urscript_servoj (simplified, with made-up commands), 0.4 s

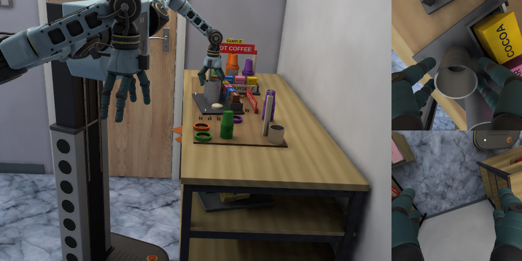R joints -47 80 73 124 99 -115 -63, 318 -410 309, 0 0 -100, 0 100 0, 112, tips 19 -66 131, 19 66 131, -19 66 131, -19 -66 131. L joints 45 119 -87 100 -72 52 -29, 200 612 86, -1 -1 -100, 100 -7 -1, 58, tips 19 37 131, 19 -37 131, -19 -38 131, -19 37 131. Torso joints 778. Base. Camera 750 -1176 619, -30 87 -39, 94 35 6
right: servoj([-0.8170, 1.3999, 1.2731, 2.1613, 1.7297, -2.0072, -1.0941])
right: rq_move(0)
right: set_thumb([0.019, -0.066, 0.131])
right: set_index([0.019, 0.066, 0.131])
right: set_middle([-0.019, 0.066, 0.131])
right: set_ring([-0.019, -0.066, 0.131])
left: servoj([0.7923, 2.0753, -1.5269, 1.7473, -1.2583, 0.8996, -0.5081])
left: rq_move(124)
left: set_thumb([0.019, 0.037, 0.131])
left: set_index([0.019, -0.037, 0.131])
left: set_middle([-0.019, -0.038, 0.131])
left: set_ring([-0.019, 0.037, 0.131])
set_torso([0.778])
set_base([0.000, 0.000, 0.0000])

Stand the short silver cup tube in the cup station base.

right: servoj([-0.8171, 1.3992, 1.2731, 2.1611, 1.7292, -2.0073, -1.0950])
left: servoj([0.7964, 2.1812, -1.4043, 1.8142, -1.2251, 1.0266, -0.5049])
left: rq_move(121)
left: set_index([0.019, -0.038, 0.131])
left: set_middle([-0.019, -0.037, 0.131])
left: set_ring([-0.019, 0.036, 0.131])
set_base([0.000, 0.000, -0.0001])
